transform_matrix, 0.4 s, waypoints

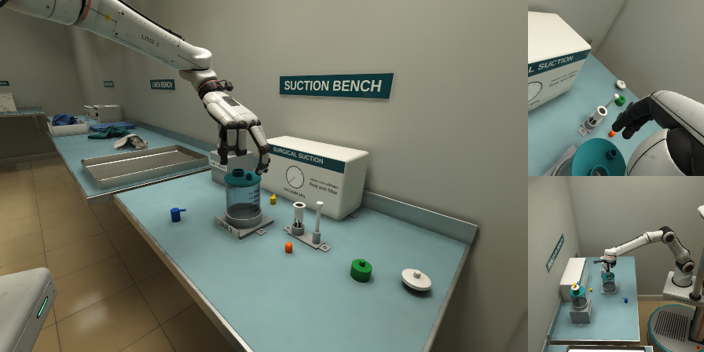R 628 256 191, 0 -1 -100, 52 -85 1, 114, tips 21 -2 177, 34 134 178, 9 134 178, -14 57 94, -30 55 85. Base. Camera 423 -357 393, 38 86 -35, 91 -40 1
matrix: 0.853 0.521 0.003 0.628 0.521 -0.853 -0.014 0.256 -0.005 0.014 -1.000 0.191; gripper: 0.114; thumb: 0.021 -0.002 0.177; index: 0.034 0.134 0.178; middle: 0.009 0.134 0.178; ring: -0.014 0.057 0.094; little: -0.030 0.055 0.085
base: 0.000 0.000 0.000

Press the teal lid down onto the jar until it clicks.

matrix: 0.776 0.631 0.009 0.628 0.631 -0.776 -0.011 0.255 0.000 0.015 -1.000 0.190; gripper: 0.089; thumb: 0.021 0.012 0.177; index: 0.034 0.119 0.178; middle: 0.009 0.121 0.178; little: -0.029 0.055 0.084
